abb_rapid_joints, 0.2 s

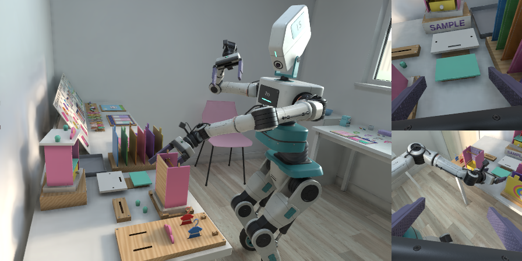R joints 81 43 -24 123 -69 93 40, 346 -81 1178, 23 73 -64, 77 -54 -35, 128. L joints 87 27 -113 84 28 -61 -79, 700 189 821, 79 18 -58, 22 -98 -1, 128. Torso joints 295. Base. Camera 784 1212 1305, -22 -93 -29, -98 20 9
T_ROB_R: MoveAbsJ [81.1,43.2,-24.0,122.6,-69.3,93.4,39.6], vmax, fine, tool0;
T_ROB_R: g_MoveTo 128.0;
T_ROB_L: MoveAbsJ [86.7,26.6,-112.8,84.1,27.8,-61.4,-79.4], vmax, fine, tool0;
T_ROB_L: g_MoveTo 128.0;
Set_torso [295.1];
Set_base [0.0,0.0,0.0];

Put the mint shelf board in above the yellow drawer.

T_ROB_R: MoveAbsJ [81.1,43.2,-24.0,122.7,-69.3,93.3,39.5], vmax, fine, tool0;
T_ROB_L: MoveAbsJ [86.3,25.9,-112.5,80.6,28.3,-58.8,-80.9], vmax, fine, tool0;
Set_base [0.2,0.0,0.0];
